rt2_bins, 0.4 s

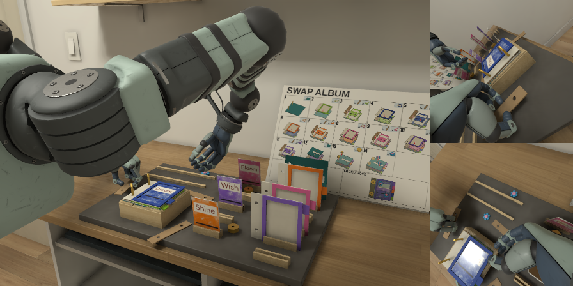R 504 -81 133, -70 51 -50, 64 13 -76, 13, tips 13 27 104, 17 53 106, 3 52 105, -11 54 102. L 458 106 44, -1 0 -100, -16 99 0, 9, tips 15 -23 91, 15 -53 92, 5 -36 55, -8 -35 49. Base. Camera -209 -526 470, 83 45 -33, 47 -88 -3

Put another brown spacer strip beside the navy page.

0 148 56 145 135 80 116 213 128 128 128 128 128 128 128 128 128 128 128 128 109 94 183 127 137 108 255 128 127 128 128 128 128 128 128 127 128 127 127 128 128 128
